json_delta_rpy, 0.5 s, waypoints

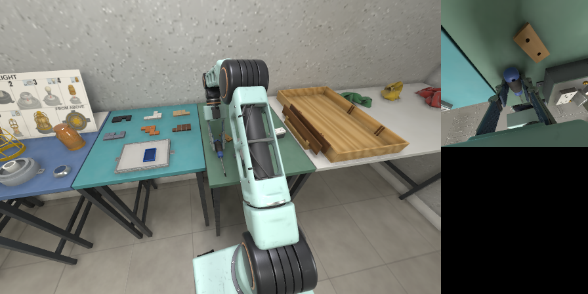R 510 -13 25, -50 3 -87, -7 -100 0, 32. Base. Camera -2 114 549, 68 -18 -71, -26 -97 0

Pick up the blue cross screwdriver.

{"arm": {"position": {"x": 3.9, "y": -5.8, "z": 69.4}, "rotation": {"roll": -3.9, "pitch": -13.4, "yaw": -0.1}, "grip": 0.16}}
